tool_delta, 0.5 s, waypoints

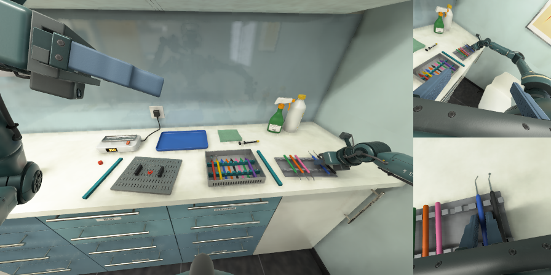R 515 443 459, 0 80 60, 100 1 0, 15. L -80 49 206, 88 41 23, 36 -27 -90, 110. Base. Head -1 34. Camera 467, 0 55 83, 100 0 0

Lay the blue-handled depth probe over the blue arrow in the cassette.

R500500500500500500485 L500500500 B499501500 E501499
